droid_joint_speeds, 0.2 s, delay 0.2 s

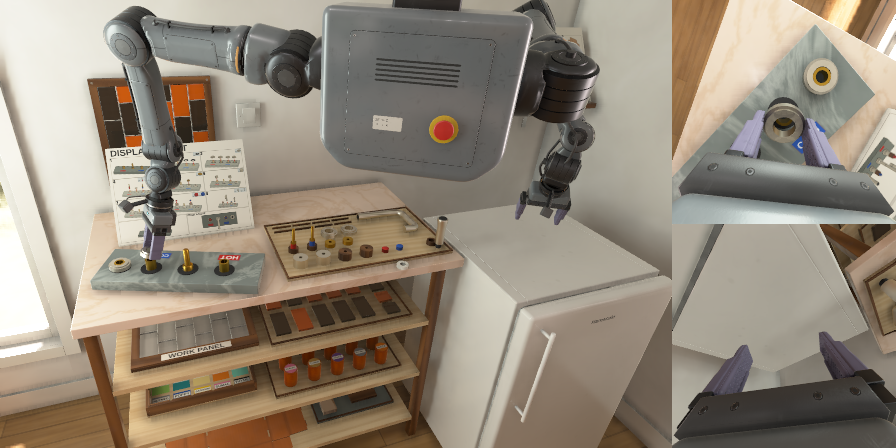R joints 107 -7 146 127 44 -41 162, 389 -358 188, 47 0 -88, 0 100 0, 94. L joints 19 101 -91 100 -30 -10 49, 57 658 89, -21 18 -96, 67 74 0, 53. Torso joints 614. Base. Camera -861 -42 766, 86 18 -48, 23 -97 4

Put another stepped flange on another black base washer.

[0.00, 0.00, -0.01, 0.00, 0.00, 0.01, 0.00, 0.00, 0.00, -0.01, 0.00, -0.01, 0.00, 0.00, 0.00, 0.54, 0.000, 0.000, 0.000, 0.00]
